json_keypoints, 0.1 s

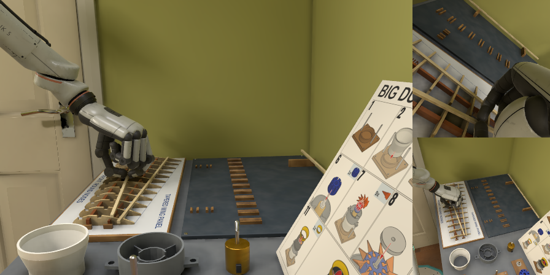R 475 245 23, 2 -4 -100, 98 -21 3, 0, tips 24 55 154, 27 76 157, 10 62 95, -14 60 84, -30 58 76. Base. Camera 535 -631 288, 15 97 -19, 99 -16 -3
{"arm": {"points": [472.4, 249.6, 142.5, 464.8, 246.6, 22.4, 484.4, 242.5, 22.9], "thumb": [24.0, 55.1, 154.5], "index": [26.8, 76.5, 157.3], "middle": [9.5, 62.2, 94.6], "ring": [-13.8, 59.7, 83.9], "little": [-30.2, 58.1, 75.9]}, "base": [0.0, 0.0, 0.000]}

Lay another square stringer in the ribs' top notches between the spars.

{"arm": {"points": [471.5, 249.6, 145.1, 465.0, 247.2, 24.9, 484.1, 241.4, 25.6], "thumb": [25.0, 57.8, 153.5], "index": [27.2, 73.5, 155.9], "middle": [9.4, 61.4, 95.0], "ring": [-14.0, 59.8, 83.8], "little": [-29.6, 58.2, 75.6]}}
